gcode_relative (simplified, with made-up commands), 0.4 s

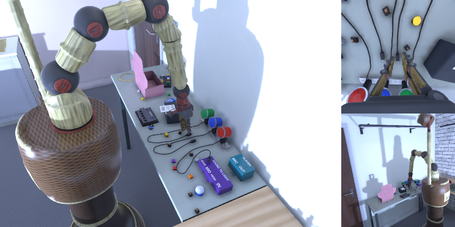R 579 -50 53, 17 -1 -98, 2 100 0, 26. Base. Camera -27 -862 992, 40 66 -63, 86 -52 1

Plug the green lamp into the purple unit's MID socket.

G91 G1 X1.9 Y-3.8 Z-25.9 A0.0 B0.0 C0.0 S19.6
